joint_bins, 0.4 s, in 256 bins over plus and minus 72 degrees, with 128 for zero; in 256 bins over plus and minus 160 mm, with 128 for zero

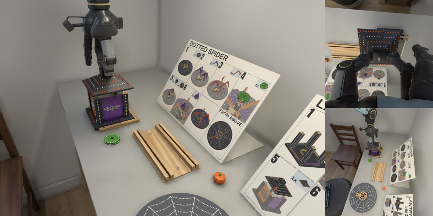R joints -6 41 16 95 -14 46 -39, 735 214 221, -1 0 -100, 38 92 0, 27, tips 0 -26 175, 30 98 175, 0 24 178, -30 95 176. Torso joints 599. Base. Camera 317 -330 479, 69 51 -52, 61 -79 3

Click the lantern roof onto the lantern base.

122 136 127 116 127 131 132 20 128 128 128 128 128 128 128 128 128 128 128 128 128 128 128 128
